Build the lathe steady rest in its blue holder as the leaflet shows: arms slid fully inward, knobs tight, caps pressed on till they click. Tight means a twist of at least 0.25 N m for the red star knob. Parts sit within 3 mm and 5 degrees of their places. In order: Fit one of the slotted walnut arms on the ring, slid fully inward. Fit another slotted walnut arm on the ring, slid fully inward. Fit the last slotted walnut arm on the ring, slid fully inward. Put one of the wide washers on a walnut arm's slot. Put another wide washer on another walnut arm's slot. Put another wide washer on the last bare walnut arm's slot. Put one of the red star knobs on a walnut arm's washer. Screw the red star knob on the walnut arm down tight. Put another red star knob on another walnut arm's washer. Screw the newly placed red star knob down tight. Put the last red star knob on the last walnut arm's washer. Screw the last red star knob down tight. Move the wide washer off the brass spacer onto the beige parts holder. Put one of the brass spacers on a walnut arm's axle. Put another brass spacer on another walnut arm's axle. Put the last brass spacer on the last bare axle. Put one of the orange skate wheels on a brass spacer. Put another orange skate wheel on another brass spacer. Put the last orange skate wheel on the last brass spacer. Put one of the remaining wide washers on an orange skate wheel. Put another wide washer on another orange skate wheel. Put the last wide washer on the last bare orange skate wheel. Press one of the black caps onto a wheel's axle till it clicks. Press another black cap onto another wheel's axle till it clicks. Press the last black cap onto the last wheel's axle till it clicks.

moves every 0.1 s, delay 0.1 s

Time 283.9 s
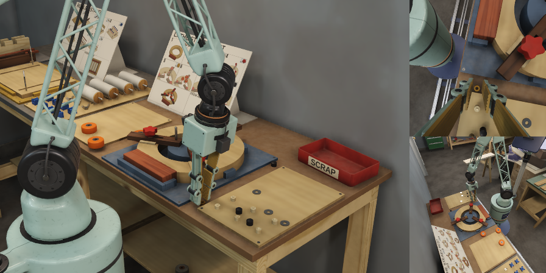C525 R497701582488599512571500571025e457511567

R500501500
hold
R500500500500500500483
hold
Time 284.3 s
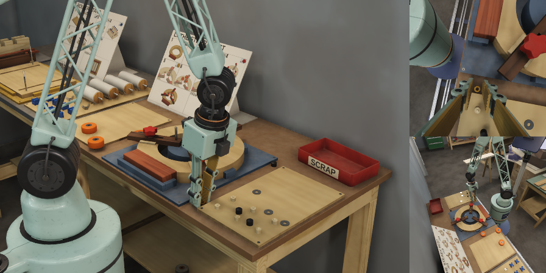C525 R497703582488598512571500571025e458512567

hold
hold
hold
hold
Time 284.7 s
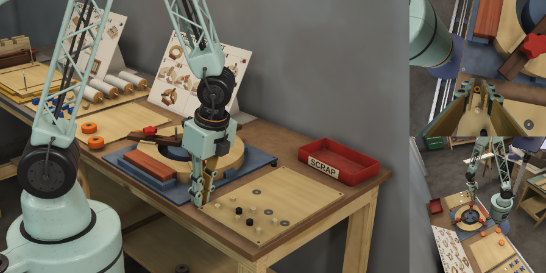C525 R497703582488598512571500571015e458512567

R500494500
R500484500
R500477500
R500477500
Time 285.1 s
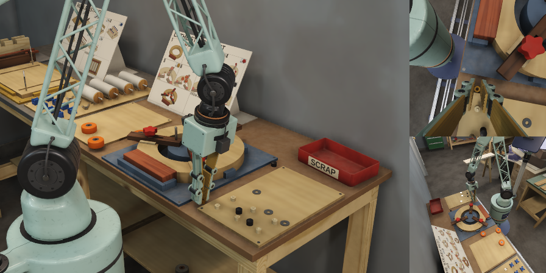C525 R497699582488599512571500571015e454511566

R500483500
R500492500
hold
hold
